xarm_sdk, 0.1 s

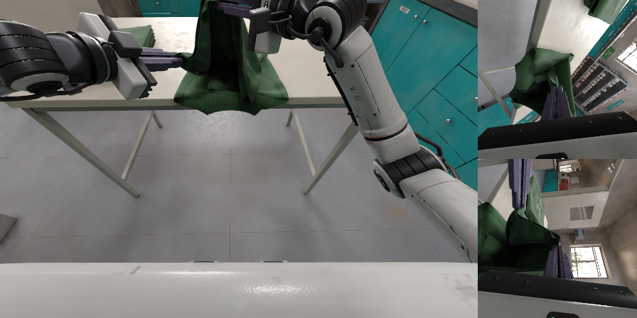R 632 41 1018, 73 68 -8, 21 -11 97, 3. L 576 154 923, 83 -40 -39, 56 56 61, 3. Base. Head 0 55. Camera 142 0 1126, 58 0 -82, 0 -100 0
right.set_servo_cartesian([632.0, 41.5, 1018.4, 94.9, -12.9, 132.1])
right.set_gripper_position(18)
left.set_servo_cartesian([575.8, 153.6, 923.4, 122.5, 43.6, 87.8])
left.set_gripper_position(21)
base.move(0.0, 0.0, 0.0)
head.move(-0.1, 54.9)

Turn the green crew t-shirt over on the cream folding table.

right.set_servo_cartesian([634.0, 40.6, 1013.2, 93.9, -12.4, 131.9])
right.set_gripper_position(0)
left.set_servo_cartesian([583.8, 167.7, 935.4, 119.7, 38.4, 83.0])
left.set_gripper_position(40)
base.move(0.2, 0.0, 0.0)
